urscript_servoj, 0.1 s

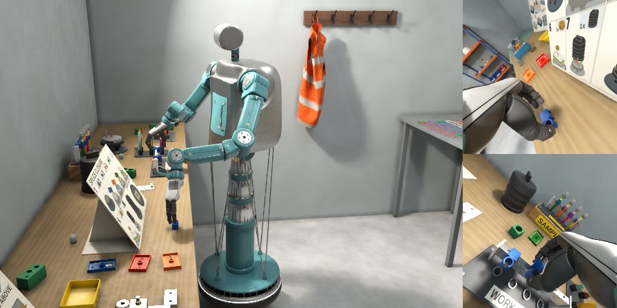R joints 29 30 -54 123 4 -102 72, 403 -145 976, 0 0 -100, 96 -28 0, 35, tips 15 22 124, 21 72 125, 4 71 125. L joints 33 39 -26 69 9 -80 80, 507 509 907, 0 0 -100, -32 -95 0, 49, tips 15 -14 124, 21 -79 126, 4 -79 125. Torso joints 432. Base. Camera 881 1978 1639, -37 -88 -31, -92 39 0
servoj([0.5109, 0.5177, -0.9456, 2.1545, 0.0667, -1.7778, 1.2593]) # right
rq_move(162) # right
set_thumb([0.015, 0.022, 0.124]) # right
set_index([0.021, 0.072, 0.125]) # right
set_middle([0.004, 0.071, 0.125]) # right
servoj([0.5749, 0.6796, -0.4552, 1.1995, 0.1519, -1.3933, 1.4046]) # left
rq_move(124) # left
set_thumb([0.015, -0.014, 0.124]) # left
set_index([0.021, -0.079, 0.126]) # left
set_middle([0.004, -0.079, 0.125]) # left
set_torso([0.432])
set_base([0.000, 0.000, 0.0000])

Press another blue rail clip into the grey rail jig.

servoj([0.5103, 0.5185, -0.9469, 2.1509, 0.0673, -1.7735, 1.2571]) # right
rq_move(200) # right
set_thumb([0.016, 0.031, 0.123]) # right
set_index([0.020, 0.066, 0.124]) # right
set_middle([0.004, 0.069, 0.124]) # right
rq_move(123) # left
